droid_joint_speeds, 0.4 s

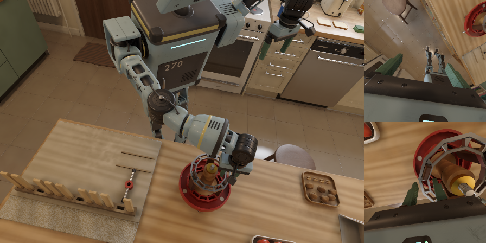R joints 97 4 -85 41 -96 90 77, 614 -80 196, -1 1 -100, -64 -77 0, 37. L joints -2 142 39 108 142 -87 42, 352 251 494, 0 0 -100, 0 -100 0, 110. Torso joints 499. Base. Camera 799 -477 986, -49 37 -79, 50 86 9

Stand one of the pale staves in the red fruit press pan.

[0.11, 0.00, 0.04, -0.05, 0.04, 0.11, 0.00, 0.66, 0.00, 0.00, 0.00, 0.00, 0.00, 0.00, 0.00, 0.00, 0.000, 0.000, 0.000, 0.000]
